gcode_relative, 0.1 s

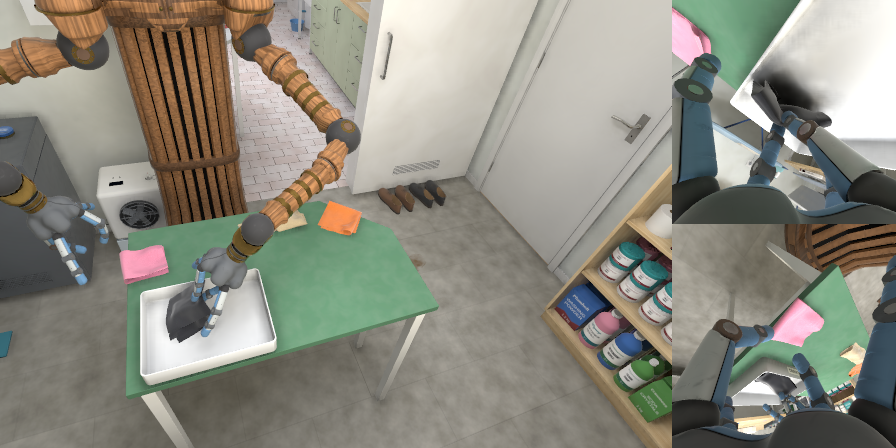R 476 -327 976, 0 38 -93, 0 93 38, 46, tips 0 -33 179, 146 0 157, 0 33 179, -146 0 157. L 710 -55 930, 0 -61 -79, 0 79 -61, 0, tips 0 9 183, 116 0 177, 0 -10 184, -115 0 177. Base. Camera 1384 13 1860, -64 30 -70, 34 94 9

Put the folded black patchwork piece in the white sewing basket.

T1 G91 G1 X0.0 Y0.0 Z0.0 A0.0 B0.0 C0.0 S46.1
T2 G91 G1 X-0.2 Y4.7 Z1.9 A0.3 B0.1 C-0.2 S0.0
